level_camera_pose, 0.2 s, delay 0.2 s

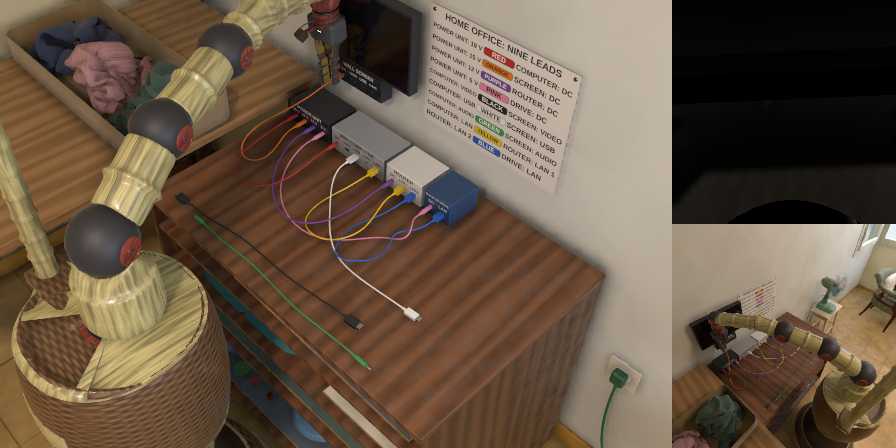R -37 1201 1722, 6 100 5, 67 0 -74, 10. Base. Camera 2063, -2 71 70, 100 2 0
R491800681506600505567500426010 B500500500

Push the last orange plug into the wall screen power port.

R493800682507600506567499426005
